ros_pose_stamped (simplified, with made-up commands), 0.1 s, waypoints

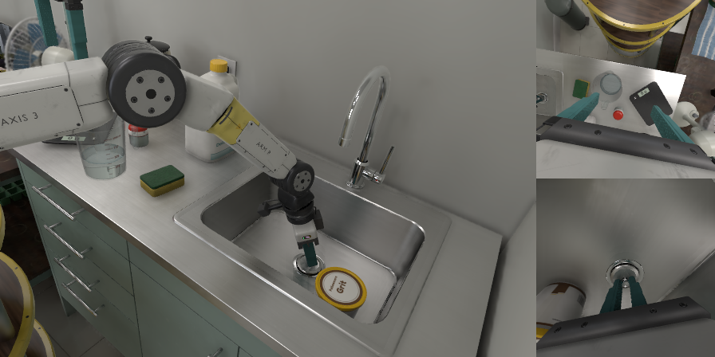R 763 -481 30, 24 -24 -94, 71 71 0, 18. L 509 58 436, 0 0 -100, 0 100 0, 110. Camera 153 -731 681, 69 46 -56, 62 -77 12
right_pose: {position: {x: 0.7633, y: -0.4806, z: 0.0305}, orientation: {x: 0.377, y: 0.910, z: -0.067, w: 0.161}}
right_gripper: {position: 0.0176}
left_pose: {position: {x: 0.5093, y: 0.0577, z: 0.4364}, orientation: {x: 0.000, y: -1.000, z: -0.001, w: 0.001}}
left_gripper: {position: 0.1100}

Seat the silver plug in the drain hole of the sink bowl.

right_pose: {position: {x: 0.7638, y: -0.4815, z: 0.0241}, orientation: {x: 0.380, y: 0.908, z: -0.068, w: 0.160}}
right_gripper: {position: 0.0000}
left_pose: {position: {x: 0.5095, y: 0.0580, z: 0.4364}, orientation: {x: 0.000, y: -1.000, z: 0.000, w: 0.000}}
